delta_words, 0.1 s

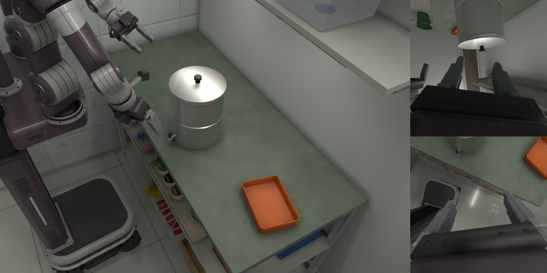R -153 733 727, 27 93 25, 88 -13 -45, 94. L -191 708 1106, 76 46 -45, 60 -25 76, 56. Base. Camera 1051, 3 73 68, 100 -4 0

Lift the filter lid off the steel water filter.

R right 10 up 2 away 4 tipaway 2 cw 6 tipright 1 L right 21 up 6 near 13 tipaway 13 cw 12 tipright 6 B500500500
